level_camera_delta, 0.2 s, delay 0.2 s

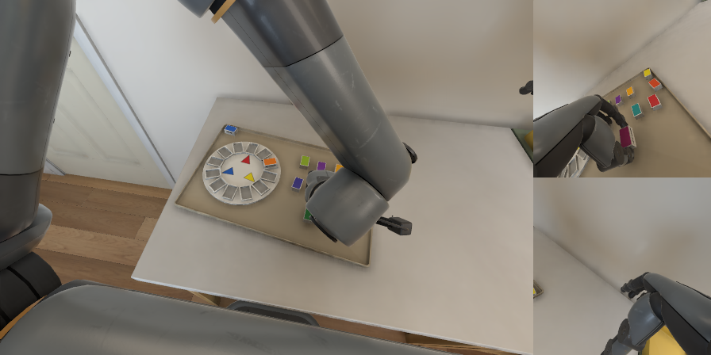R 490 250 320, 0 100 0, 17 0 99, 96, tips 17 -13 122, 29 106 123, 6 107 125, -18 107 121. L 120 440 229, 0 100 0, -11 0 -99, 17, tips 16 -22 123, 25 -68 125, 6 -44 68, -13 -40 61. Camera 1276, 0 82 57, 100 0 0

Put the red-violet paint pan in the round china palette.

R500500501500500500500 L432495570500482500485t501495499i500505499m500500498r500499499
